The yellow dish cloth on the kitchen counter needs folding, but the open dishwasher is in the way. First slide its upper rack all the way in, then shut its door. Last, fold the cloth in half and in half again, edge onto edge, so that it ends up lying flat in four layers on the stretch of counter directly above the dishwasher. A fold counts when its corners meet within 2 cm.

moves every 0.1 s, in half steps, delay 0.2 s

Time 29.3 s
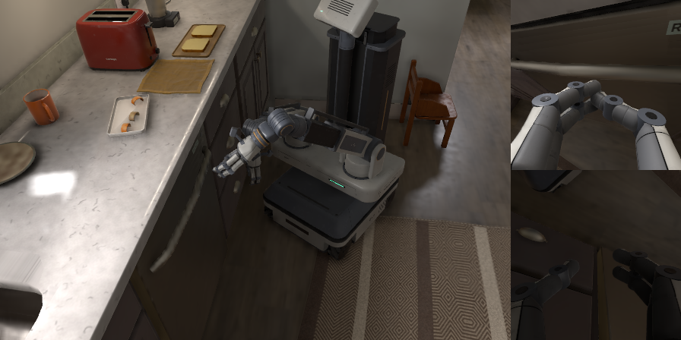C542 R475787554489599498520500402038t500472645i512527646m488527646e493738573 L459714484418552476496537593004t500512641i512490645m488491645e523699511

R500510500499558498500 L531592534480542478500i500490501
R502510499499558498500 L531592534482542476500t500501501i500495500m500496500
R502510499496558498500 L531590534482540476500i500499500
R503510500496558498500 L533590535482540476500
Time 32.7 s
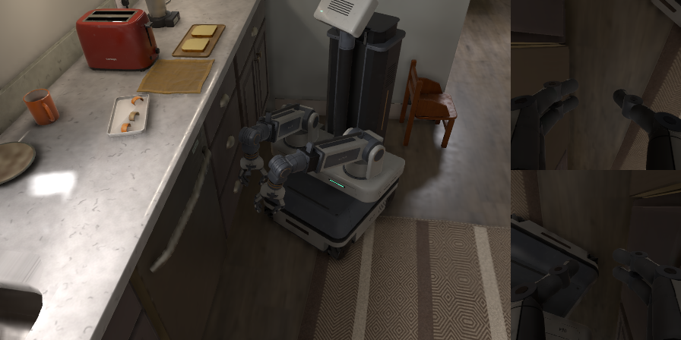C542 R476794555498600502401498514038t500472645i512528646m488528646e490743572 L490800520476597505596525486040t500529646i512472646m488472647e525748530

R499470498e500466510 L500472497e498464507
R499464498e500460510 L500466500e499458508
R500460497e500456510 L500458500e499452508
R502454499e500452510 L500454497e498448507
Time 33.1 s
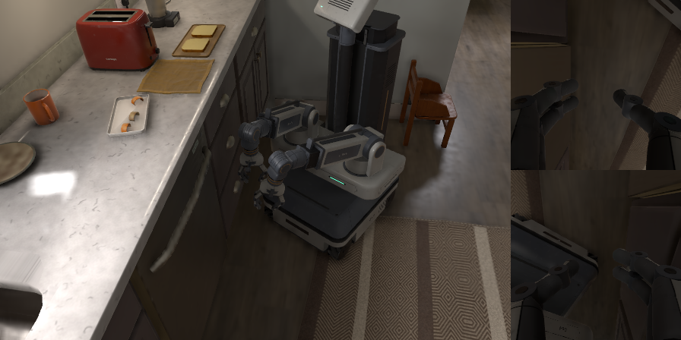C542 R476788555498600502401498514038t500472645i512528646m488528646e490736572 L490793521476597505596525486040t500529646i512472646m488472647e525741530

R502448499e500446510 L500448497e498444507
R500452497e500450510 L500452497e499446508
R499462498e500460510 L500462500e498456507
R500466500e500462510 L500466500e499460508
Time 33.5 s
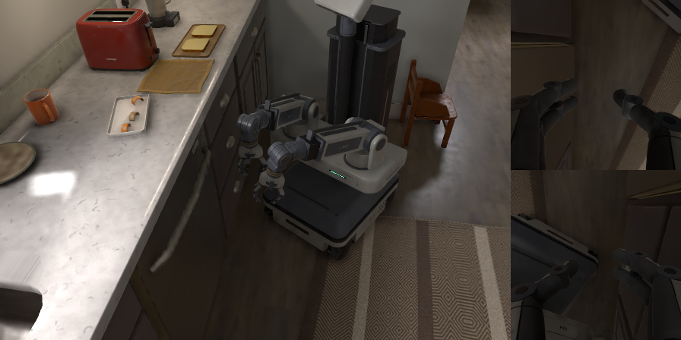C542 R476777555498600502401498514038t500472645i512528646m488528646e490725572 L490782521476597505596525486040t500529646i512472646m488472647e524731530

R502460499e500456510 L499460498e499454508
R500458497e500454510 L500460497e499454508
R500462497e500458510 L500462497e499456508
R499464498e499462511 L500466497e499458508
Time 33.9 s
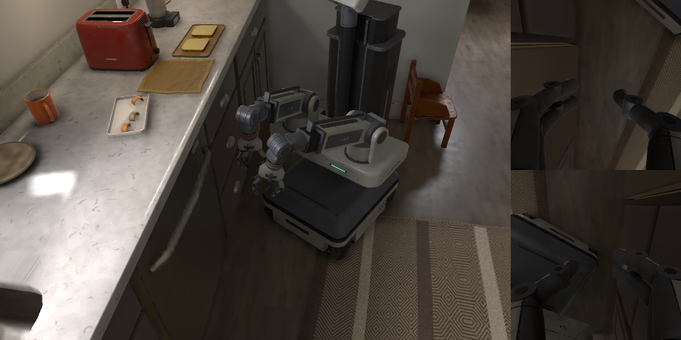C542 R476768555498600502401498514038t500472645i512528646m488528646e490716572 L490774521476597505596525486040t500529646i512472646m488472647e524722530

R499468498e499464511 L500468497e499462508
R500468497e500464513 L502468499e499460511
R502466499e501462512 L500466500e500458510
R502460499e501456512 L499462498e497454510
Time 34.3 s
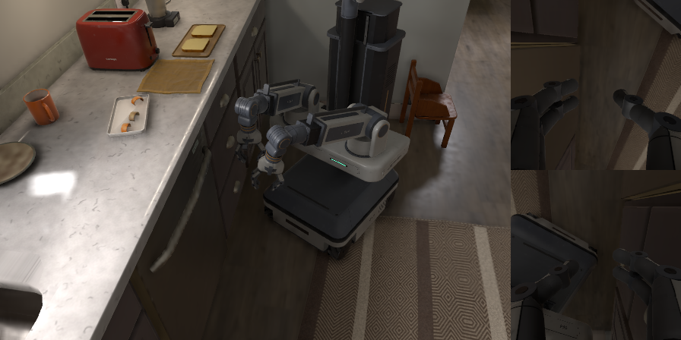C542 R476760555498600502401498514038t500472645i512528646m488528646e490709572 L490766520476597505596525486040t500529646i512472646m488472647e524714530

R499456498e499454511 L500456497e498450507
R500454497e499452511 L500454497e499450508
R500466497e500462513 L500466497e499458511
R500468497e500464513 L500470497e499462511
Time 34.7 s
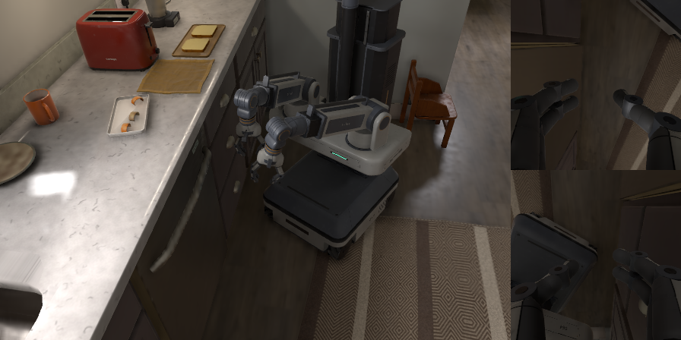C542 R476751555498600502401498514038t500472645i512528646m488528646e490699572 L490756521476597505596525486040t500529646i512472646m488472647e524704530

R499468498e500464513 L500468497e497462510
R499468498e500466513 L500468500e497462510
R502470499e500466513 L500470500e499464511
R502464499e500460513 L500464497e499458511
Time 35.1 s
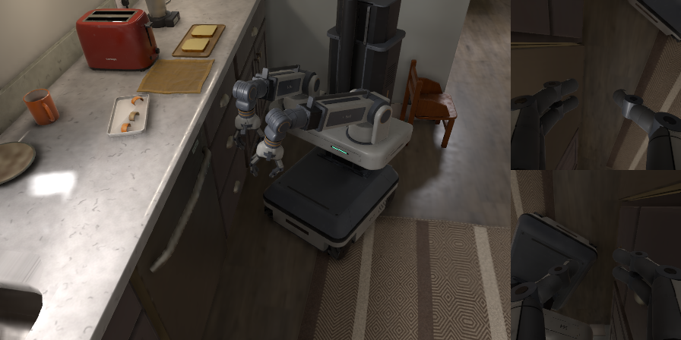C542 R476743555498600502401498514038t500472645i512528646m488528646e490692572 L490749520476597505596525486040t500529646i512472646m488472647e524697530

R500460497e500458513 L500462497e497454510
R500462497e499458511 L500462497e499456511
R500460497e500458513 L500460497e497454510
R500464497e500462513 L500464497e497458510
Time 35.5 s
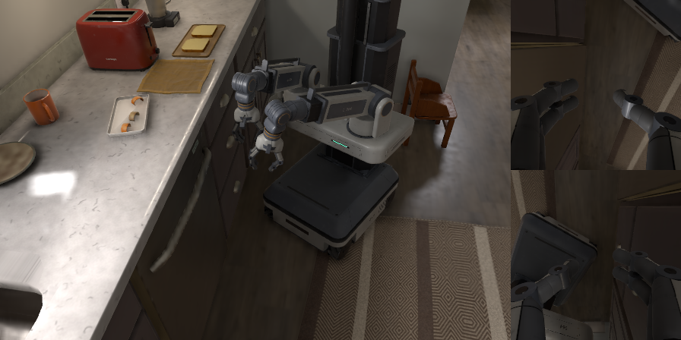C542 R476735555498600502401498514038t500472645i512528646m488528646e490683572 L490741521476597505596525486040t500529646i512472646m488472647e524689530

R500470497e500466513 L500470497e499464511
R500472497e500468513 L499472498e499464511
R499470498e500466513 L499470498e499462511
R499464498e500460513 L500464497e499458511
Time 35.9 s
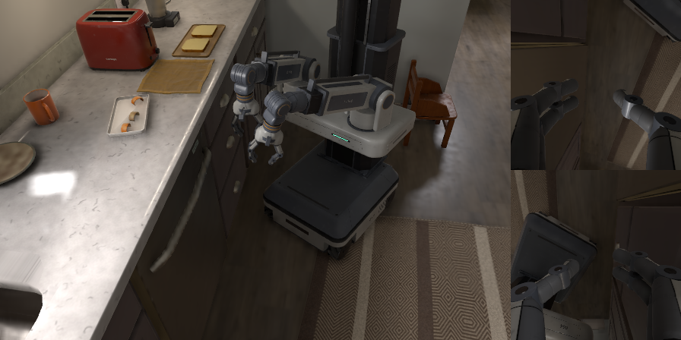C542 R476727555498600502401498514038t500472645i512528646m488528646e490676572 L490733521476597505596525486040t500529646i512472646m488472647e524681530

R500464497e500460513 L500464497e499458511
R500462497e500458513 L500464497e499458511
R500460497e501456514 L502462499e499456511
R500460497e501458514 L502462499e499454511
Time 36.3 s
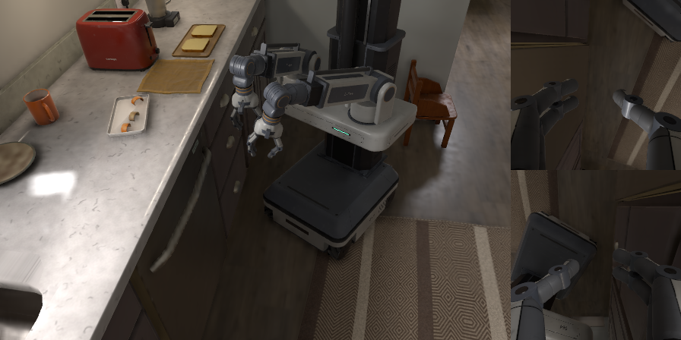C542 R476720555498600502401498514038t500472645i512528646m488528646e490668572 L490725521476597505596525486040t500529646i512472646m488472647e524673530

R502462499e501458514 L500462497e499456511
R500460497e501456514 L500460497e499454511
R500462497e500458513 L500460497e499456511
R500464497e498460514 L500464497e499458511
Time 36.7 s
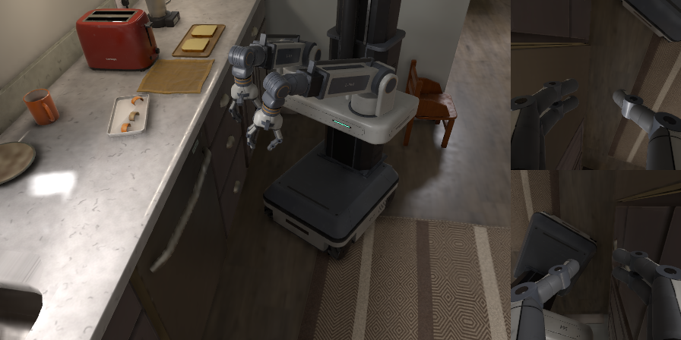C542 R476710555498600502401498514038t500472645i512528646m488528646e490659572 L490716521476597505596525486040t500529646i512472646m488472647e525664530

R500462497e500458516 L500462497e499456511
R499464498e498460514 L500464497e499458511
R499468498e500464516 L500468497e499460511
R500472497e501466514 L499474498e499466511
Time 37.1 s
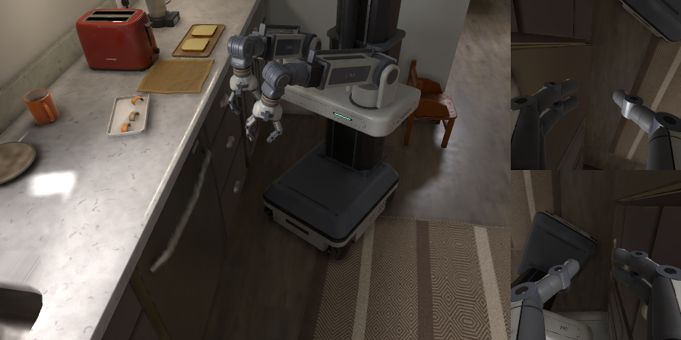C542 R476702555498600502401498514038t500472645i512528646m488528646e490650572 L490707521476597505596525486040t500529646i512472646m488472647e525655530

R500478497e501474514 L499480498e499472511
R500486497e501482514 L500486497e499480511
R500492497 L500492497
hold
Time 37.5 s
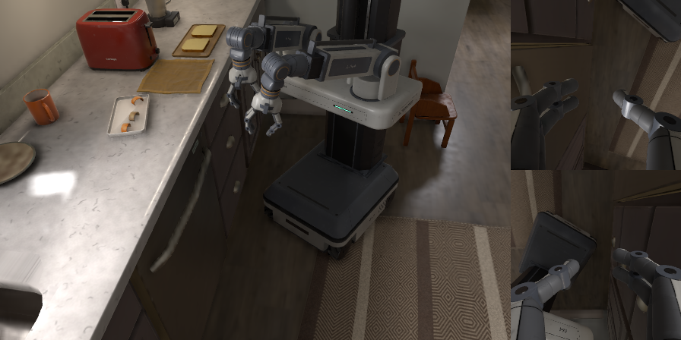C542 R476696555498600502401498514038t500472645i512528646m488528646e490645572 L490702521476597505596525486040t500529646i512472646m488472647e525650530

hold
hold
hold
R500496497e500492516 L500496497e499490511
R500486497e500482516 L500486497e499480511
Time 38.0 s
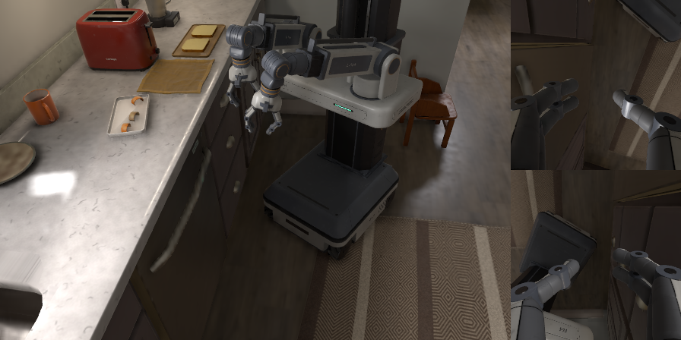C542 R476695555498600502401498514038t500472645i512528646m488528646e490644572 L490701521476597505596525486040t500529646i512472646m488472647e525650530

R500474497e500470516 L500474497e499468511
R500462497e500460516 L500464497e499458511
R500452497e498452514 L500452497e497448512
R500452497e500452516 L500452497e496448511
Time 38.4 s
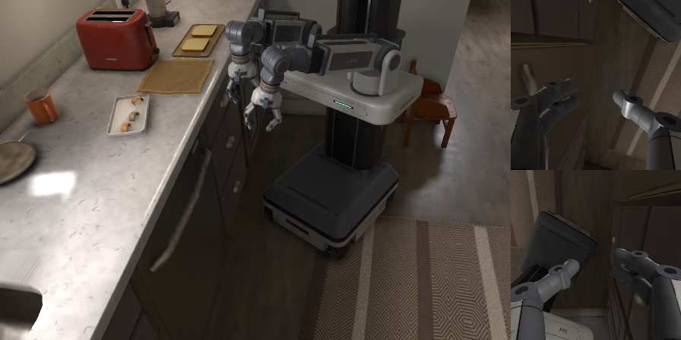C542 R476690555498600502401498514038t500472645i512528646m488528646e490639572 L490695521476597505596525486040t500529646i512472646m488472647e525644530

R500462497e500460516 L500462497e499456511
R500468497e500466516 L500470497e497462512
R500468497e500464516 L500468497e499462511
R500464497e500462516 L500464497e497458512
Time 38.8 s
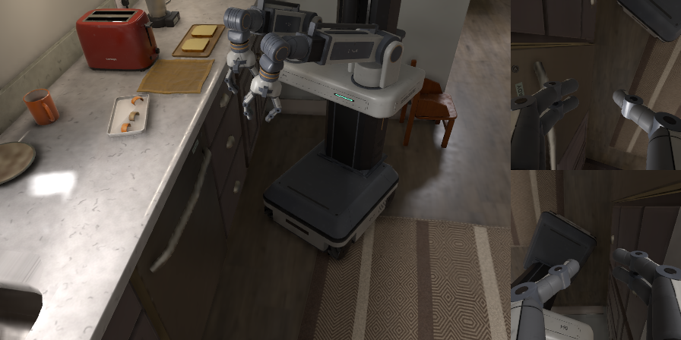C542 R476680555498600502401498514038t500472645i512528646m488528646e490630572 L490686521476597505596525486040t500529646i512472646m488472647e525635530

R500468497e500464516 L499468496e497462512
R500468497e500466516 L499470496e497462512
R500468497e500464516 L500468497e498462514
R500464497e500462516 L500464497e498458514
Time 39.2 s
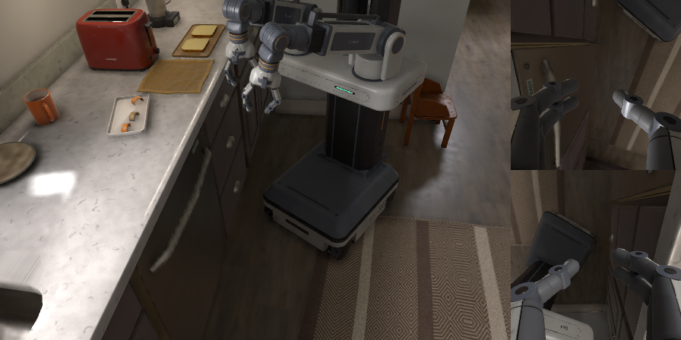C542 R476673555498600502401498514038t500472645i512528646m488528646e490622571 L490678521476597505596525486040t500529646i512472646m488472647e524627530

R500468497e498464517 L500468497e498462514
R500466497e500462516 L500468497e498460514
R500460497e500458516 L500462497e498454514
R500460497e500456516 L500460497e498454514
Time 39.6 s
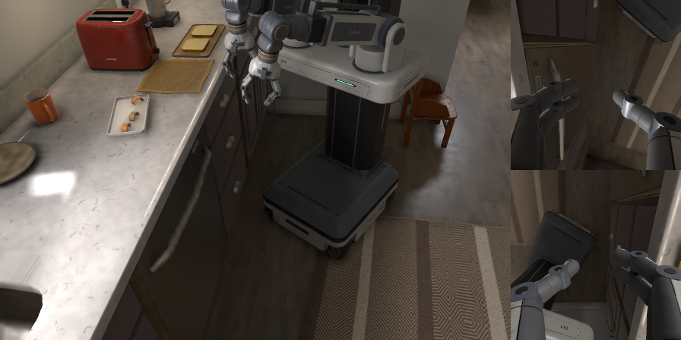C542 R476665555498600502401498514038t500472645i512528646m488528646e490614571 L490670521476597505596525486040t500529646i512472646m488472647e524620530

R500462497e500458516 L500460497e498454514
R499468496e500462516 L500466497e498460514
R499476496e500472516 L500478497e498470514
L500492497
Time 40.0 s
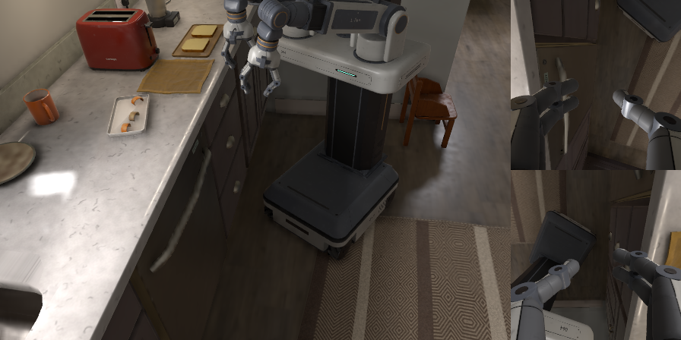C542 R476656555498600502401498514038t500472645i512528646m488528646e490605571 L490661521476597505596525486040t500529646i512472646m488472647e525611530

L499498496
L499500496
hold
hold
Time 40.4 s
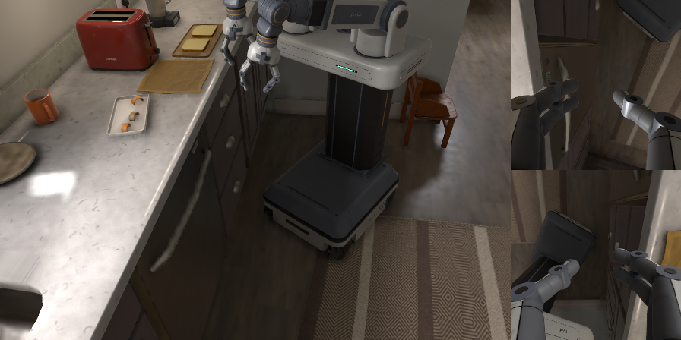C542 R476655555498600502401498514038t500472645i512528646m488528646e490604571 L490660521476597505596525486040t500529646i512472646m488472647e525609530

R488504507 L485504507
R469508519 L465508520
R449516532 L439512535
R432520543 L422514546499500498500
R421524552498500501500 L408516554
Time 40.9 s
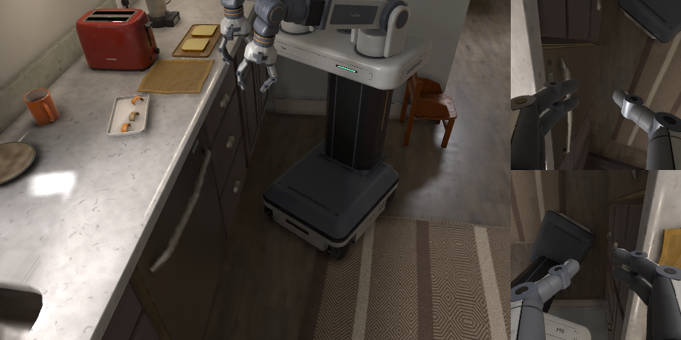C542 R472656558498600502401498514038t500472645i512528646m488528646e485605575 L485661524476597505596525486040t500529646i512472646m488472647e518610533

R416526558 L402516559
R416526565500500500500 L398516562500500500500
R419526568 L398516562
R421526572 L399518559500500500500
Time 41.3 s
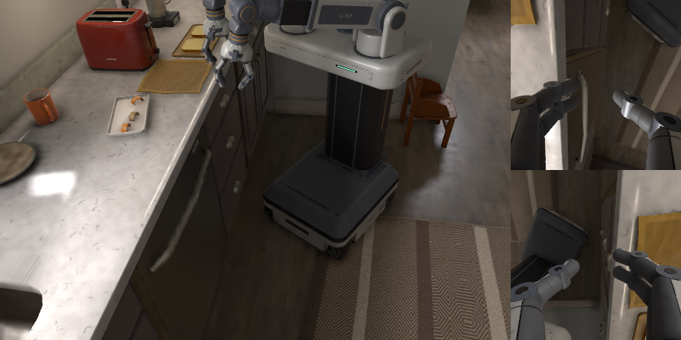C542 R455661571498600501401498514038t500472645i512528646m488528646e472609585 L465664536477597504596524486040t500529646i512472646m488472647e499612543

R421526574498500501500 L400518560
R423526577 L400518560500500500500
R429528581 L400520560
R433528583 L399520559500500500500
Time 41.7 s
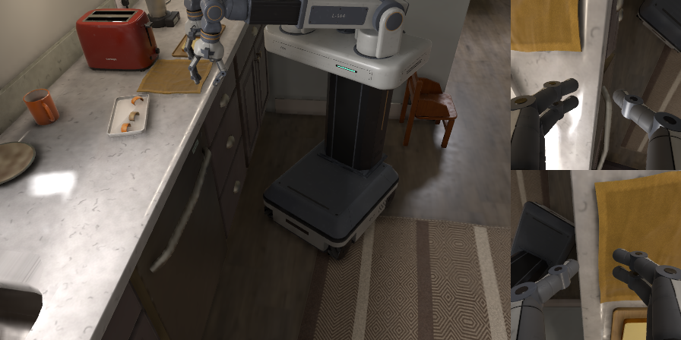C542 R437667587499600500401499514038t500472645i512528646m488528646e458613599 L442668550478597504596523486040t500529646i512472646m488472647e478614553

R434528584501502502500 L402520559
R440524580 L408518554500498500500
R452522568 L420516547
R467516549 L445512533
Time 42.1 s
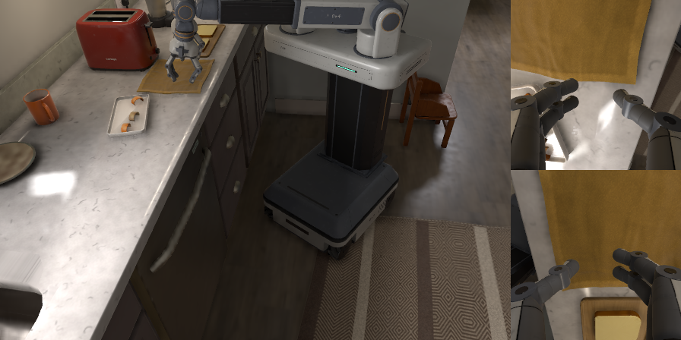C542 R422673606499600500401499514038t500472645i512528646m488528646e446617613 L421672563479598503597522486040t500529646i512472646m488472647e456616564

R479510529 L466508519
R491504512 L485504507
hold
hold
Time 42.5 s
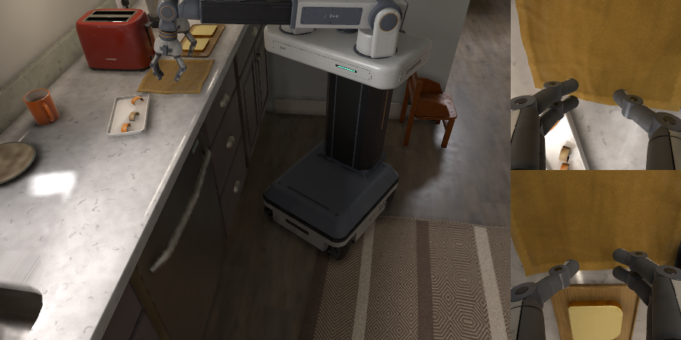C542 R416676616499600500401499514038t500472645i512528646m488528646e442619619 L410674570479598503597522486040t500529646i512472646m488472647e448618569

hold
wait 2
R499500496 L501500494
R499500493
L501500494
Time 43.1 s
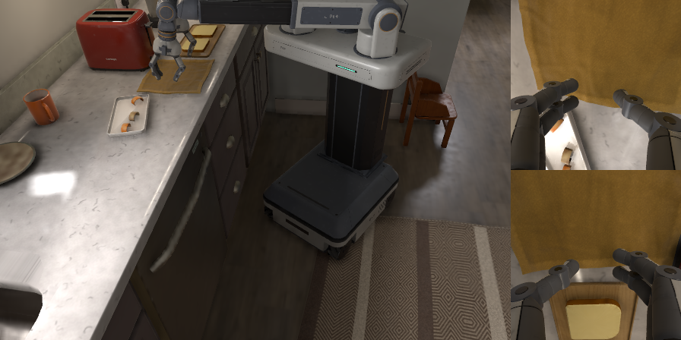C542 R416675617498600500401498514038t500472645i512528646m488528646e442619619 L410674570478598503597522486040t500529646i512472646m488472647e448618568

hold
hold
hold
R500508497500498500500 L502508493500500497500
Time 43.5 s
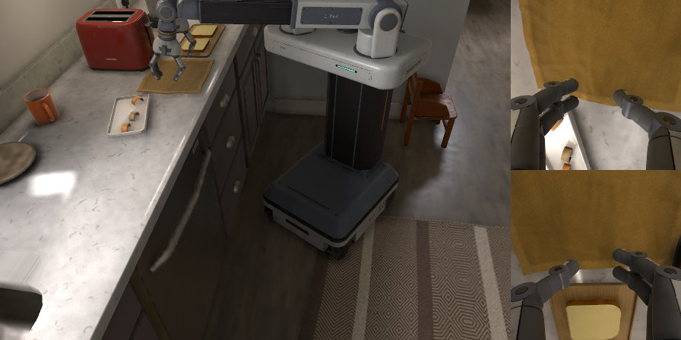C542 R416675616498600500401498514038t500472645i512528646m488528646e442619618 L410674570478598503597522486040t500529646i512472646m488472647e448617568

R501514494 L505516491500498497500
R502522493500498500500 L506524488500496497500
R504526492500496500500 L506526488500496497500
R502526493 L505526491
R501522494 L502524493499500498500
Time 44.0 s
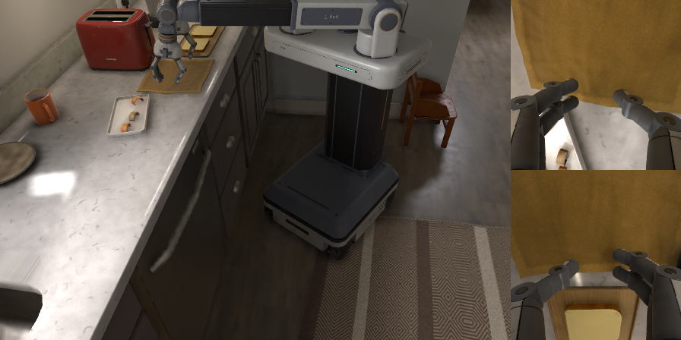C542 R416679615498600500401498513038t500472645i512528646m488528646e442622618 L411677568480598503597520488040t500529646i512472646m488472647e448621567

R500514497 L501516494
R500510497 L500510497
hold
hold
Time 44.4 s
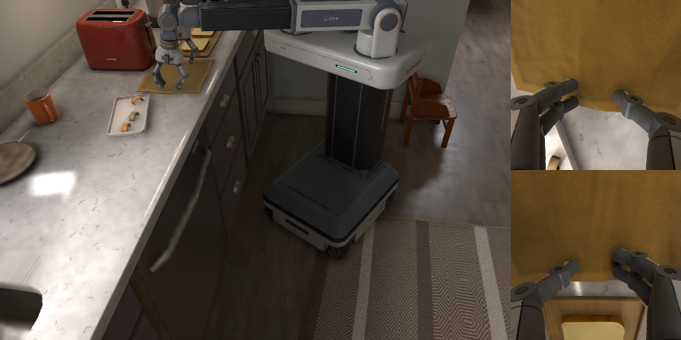C542 R416683615498600500401498512038t500472645i512528646m488528646e442625618 L411681567481598502597519488040t500529646i512472646m488472647e448624567

Rt500499501
hold
Rm500501501
Ri500501501
hold
Rt500498500 L499504498t500501500
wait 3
R500508497i500501500 L500508497
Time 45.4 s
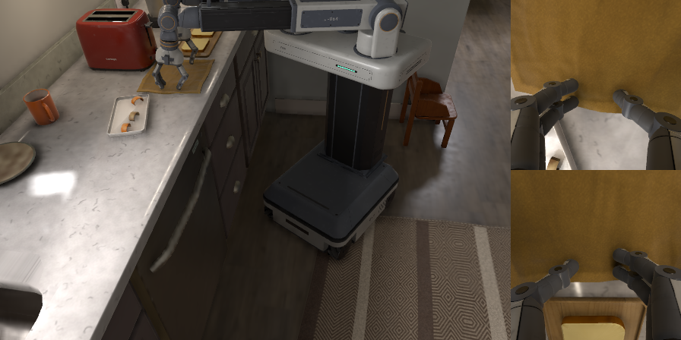C542 R416683615498600500401498512039t500471645i512528647m488528647e442625618 L411682568481598502598519488040t500529645i512472646m488472647e448624567

R500512497 L500512497
R500512497500500500500
Ri500501500
Rm500501500
hold
L499510498t500503501
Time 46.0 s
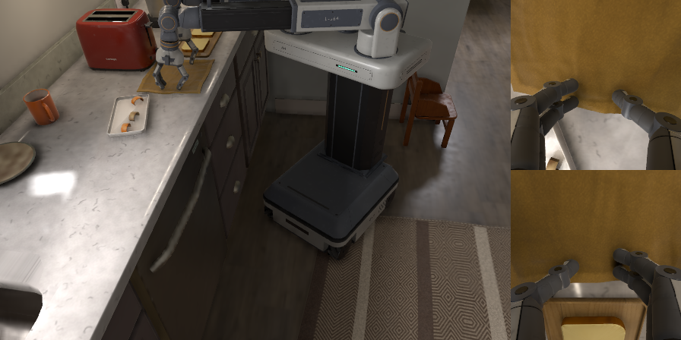C542 R416683615498600500401498512039t500471645i512528646m488528646e442625618 L412682568482598502598519488039t500528645i512472646m488472647e448624567

R503512498t500498501m500502501 L503510498502498499500
R509512495 L508512497500498497500
R516512495500498500500t500497501m500501501 L513512495499498493500
R522512493 L522512493500498490500t500506502
R528512491 L528512491500498487500t500507502
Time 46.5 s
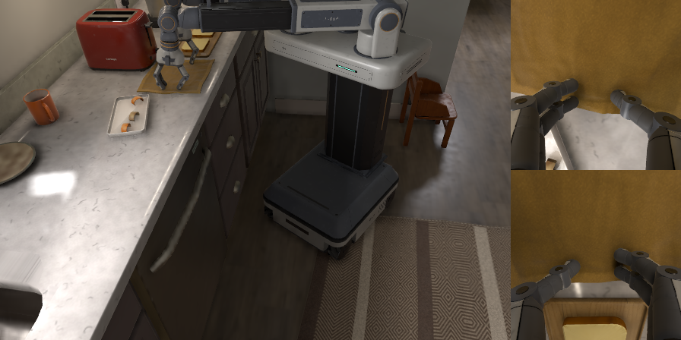C542 R418683615498600500401498511039t500473645i512529646m488530647e444625618 L413682567485599502598516489036t500525644i512472646m488472647e448624567

R531512491500498497500t500495502m500498501 L531512491499498486500t500508503
R529512492t500494502 L527512492497498487500t500509503
R525512493i500499501 L523512494499498488500t500509503
R518512494499498498500t500494501m500498500 L518512494499500493500t500509502
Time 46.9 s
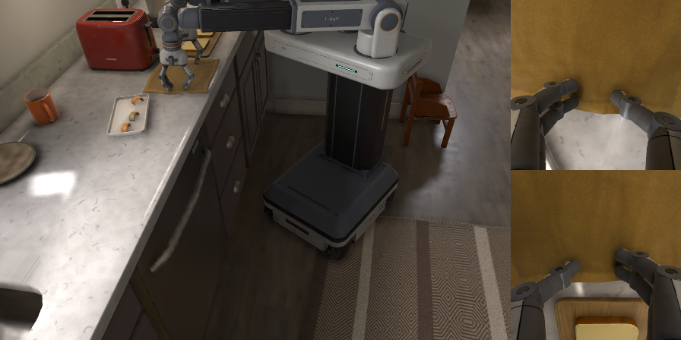C542 R423683614498600500401498510039t500473645i512529647m488530647e449625617 L419683566494600501599506490037t500526645i512472646m488472647e448624567

R512512493t500494501m500498500 L511512494499500496500t500509502
Rt500494501i500498500m500498500 L506512495
Rt500494501m500498500 Li500500501m500499500
Lt500509501
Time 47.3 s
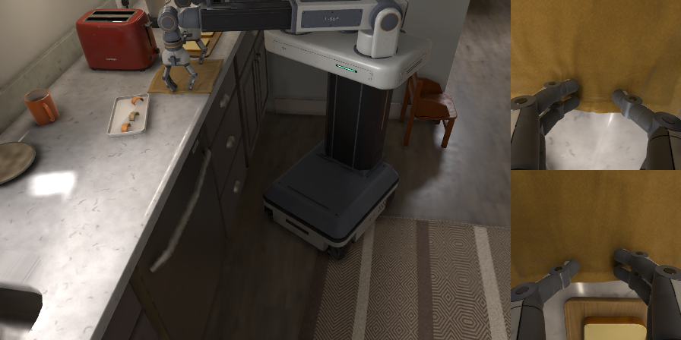C542 R426683614498600499400498509039t500471645i512528647m488528647e452625617 L422683566498600500600502491039t500528646i512472646m488473647e448624567

R503512498502500499500
Lm500498500
Li500498500
hold
R502512496500500497500t500495502 Lt500507501m500497500
Rt500501501i500495500m500495500 Lt500500501i500503501m500502501
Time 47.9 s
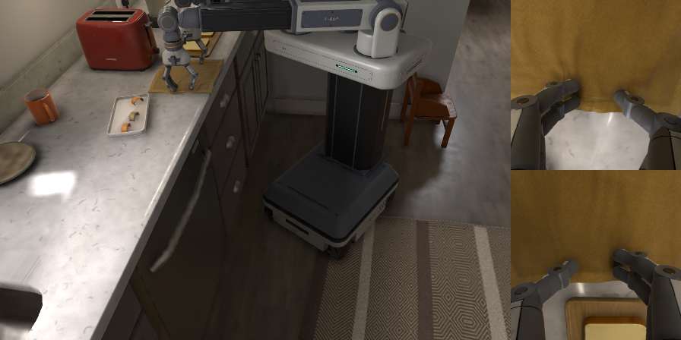C542 R426683614498600500400498509039t500471645i512528647m488527646e452625617 L422683566498600500600502491039t500530646i512473646m488473646e448624567

Rt500504500 Lt500496500i500504500m500503500
Rt500505500i500495500 Lt500495500i500504500m500504501
Rt500505500i500495500m500496500 Lt500495500i500505500m500504500
Rt500505500i500495500m500496500 Lt500495500i500505500m500504500
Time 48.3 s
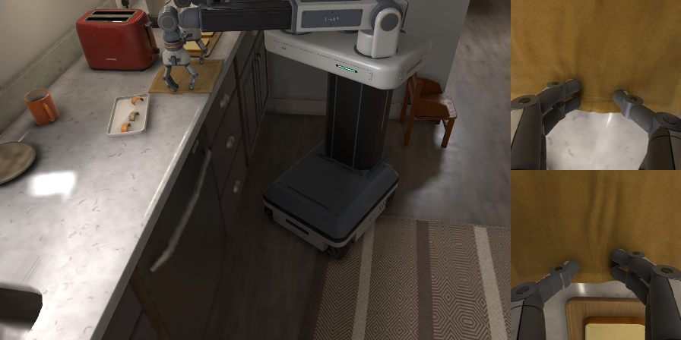C542 R426683613499600500400499509034t500473645i512524647m488524646e451625617 L422683566498600500600502491035t500528646i512476646m488475646e448624567

Rt500505500i500495500m500496500 Lt500495500i500505500m500505500
Rt500505500i500495500m500496500 Lt500495500i500505500
Rt500505500i500496500m500496500 Lt500495500i500505500m500504500
Rt500504500i500496500 Lt500495500i500504500m500504500
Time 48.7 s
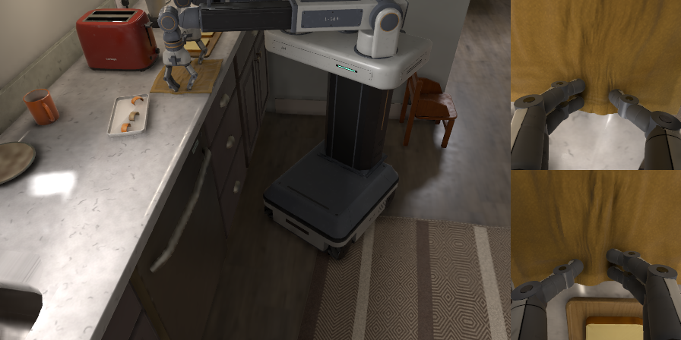C542 R426683613499600500400499509024t500478645i512519646m488520646e451625617 L422683566498600500600502491025t500523645i512481646m488480646e448624567

Rt500504500i500496500m500497501 Lt500496500i500505500m500504500
Rt500504501i500496501m500497501 Lt500496500i500504500m500504500
Ri500496501m500497501 Lt500496500i500504500m500504500
Rt500504500i500496500m500496500 Lt500496500i500504500m500504500
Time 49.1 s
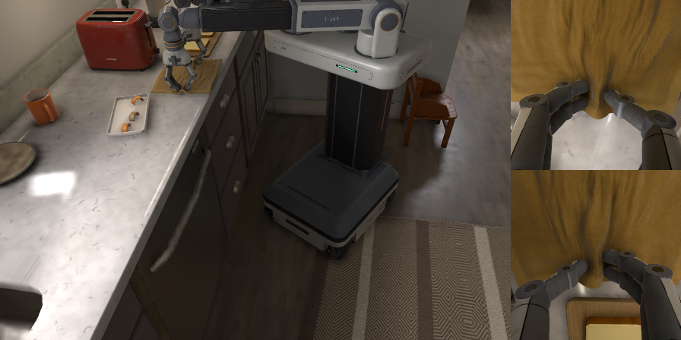C542 R426683613499600500400499509016t500482645i512514646m488516646e451625617 L422683566498600500600502491015t500518645i512486646m488484646e448624567

Rt500505500i500495500m500496500 Lt500496501i500504501
Rt500505500i500495500m500496500 Lt500497501i500504501m500503501
Rt500504500i500496500 Lt500496501i500504501m500503501
Rt500499500i500496500m500497500 Lt500495500i500505500m500504501
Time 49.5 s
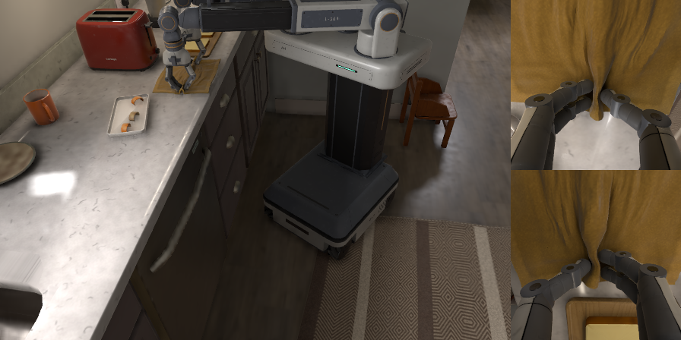C542 R426683613499600500400499509006t500487645i512510646m488511646e451625617 L422683566498600500600502491007t500513645i512490647m488488646e448624567

Ri500495500m500496500 Lt500495500i500506500m500505500
Lt500495500i500506500m500505500
Ri500495500m500496500 Lt500500499i500502499m500506499
Rt500499500i500501500 Lm500507499
Ri500501500m500496500 Lm500507499
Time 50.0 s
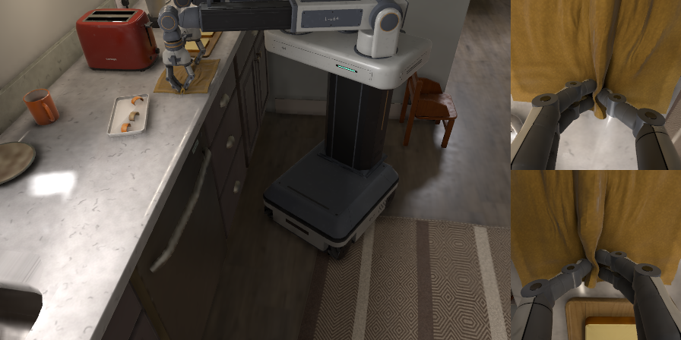C542 R426683613499600500400499510004t500486645i512506647m488509646e451625617 L422683566498600500600502491001t500511646i512493648m488492647e448624567

Lt500496499i500504499m500503499
Rt500503499i500497499m500498499 Lt500489496i500508497m500507496
Rt500509497i500493497m500494497 Lt500483493i500513495m500511494
Rt500514494i500488495m500490495 Lt500482492i500514494m500513494
Rt500514494i500488495
hold
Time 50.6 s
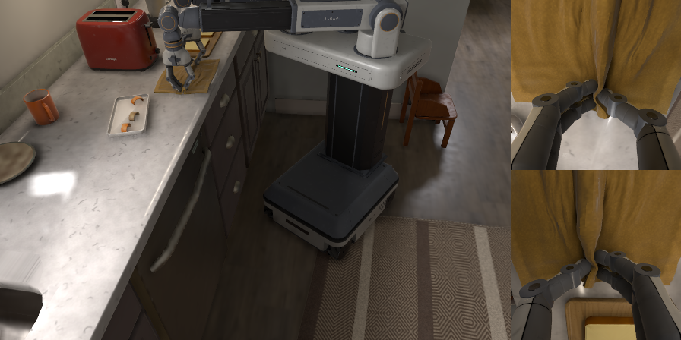C542 R426683613499600500400499509002t500487644i512505646m488506645e451625617 L422683566498600500600502491000t500511645i512495647m488494647e448624567

hold
R502498496499502498500 L502500493501502502500
R502486493499504498500 L503488490502506503500
R503466490502508499500 L503466488502510506500
R506446485502512499500 L508448484501512507500
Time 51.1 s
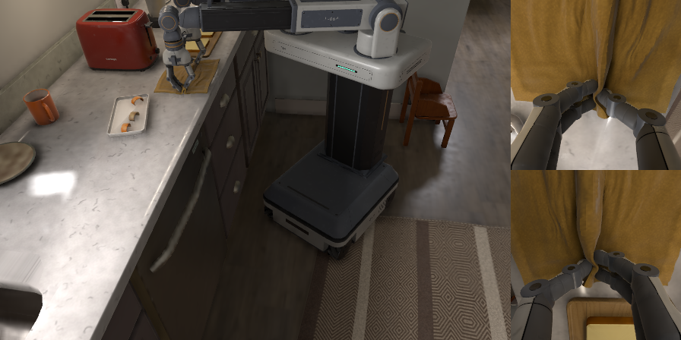C542 R426682613500600499401500511000t500487644i512504645m488505645e451624617 L422682566497600501599503489000t500510645i512495647m488494647e449623566

R510438477500512500500 L512440476501510507500
R511436469500508500500 L511436466502508506500
R515436458502506499500 L514436456
R519438447 L518438445500502500500
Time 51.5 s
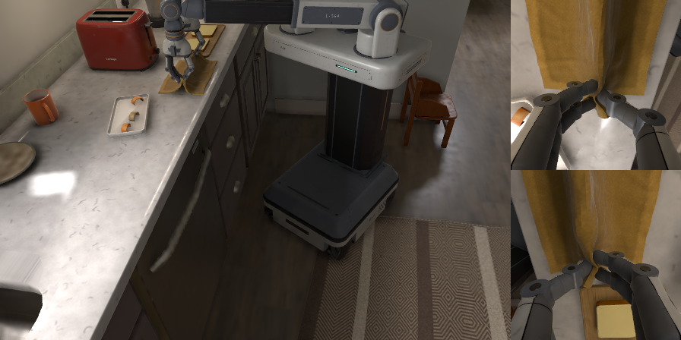C542 R428669609499600499402500519000t500487644i512504645m488505645e452614614 L424669561492600502598508481000t500510645i512495647m488494647e454612562

R523446439 L522446437500502500500
R527460431 L524460430
R535478422 L527478421
R540494415 L529494414
